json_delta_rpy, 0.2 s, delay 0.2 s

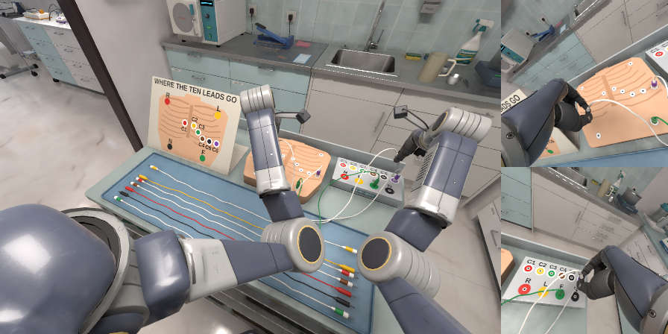R 735 -157 179, 10 16 -98, 97 -25 5, 0, tips 15 36 124, 16 57 126, 7 45 63, -10 43 56, -22 42 51. L 622 213 184, 5 -2 -100, -98 -18 -5, 0, tips 15 -37 124, 16 -58 126, 6 -44 65, -10 -42 57, -21 -41 52. Base. Camera 108 36 618, 63 31 -71, 45 -90 0

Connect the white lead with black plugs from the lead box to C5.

{"right": {"position": {"x": 13.7, "y": -4.5, "z": -9.6}, "rotation": {"roll": 6.2, "pitch": -1.1, "yaw": -0.8}}, "left": {"position": {"x": 15.6, "y": -35.6, "z": -6.4}, "rotation": {"roll": -7.6, "pitch": -1.0, "yaw": 0.9}}}
